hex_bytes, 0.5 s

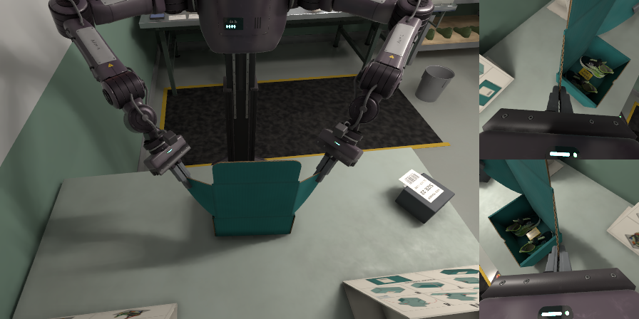R -143 622 462, 50 80 -34, -56 0 -83, 2. L 210 618 478, -46 80 -39, -64 0 76, 2. Base. Camera 839, -1 75 66, 100 1 0

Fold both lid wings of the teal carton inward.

83369481D57D7E7B84FE5833962821A817EC484FFF800800800
